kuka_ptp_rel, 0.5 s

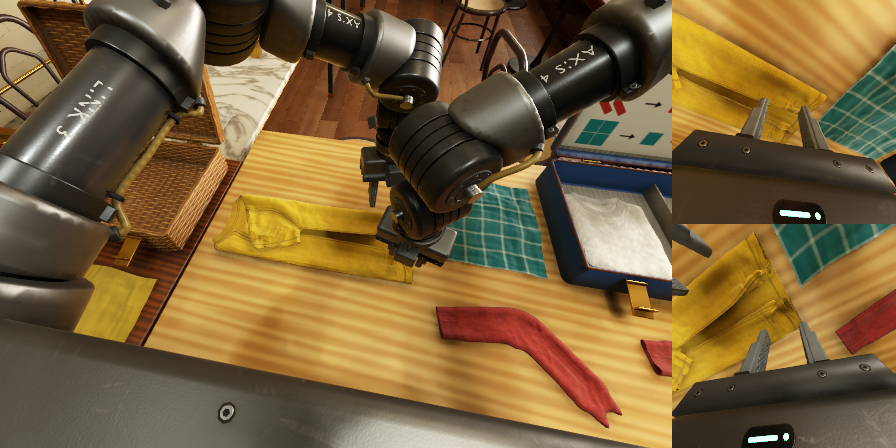R joints 113 0 -116 128 -65 -4 52, 400 -73 82, 20 -6 -98, -31 -95 0, 41. L joints 109 -8 -121 80 -58 28 15, 521 -23 88, -7 -2 -100, 26 -97 0, 43. Torso joints 649. Base. Head 10 55. Camera 121 12 554, 56 10 -82, 17 -98 0

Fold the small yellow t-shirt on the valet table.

R: PTP_REL {A1 -1.37, A2 -1.00, A3 -2.05, A4 2.28, A5 1.17, A6 -7.37, A7 -11.83}
L: PTP_REL {A1 -2.89, A2 -8.89, A3 -3.04, A4 -12.06, A5 -0.54, A6 5.29, A7 -16.76}
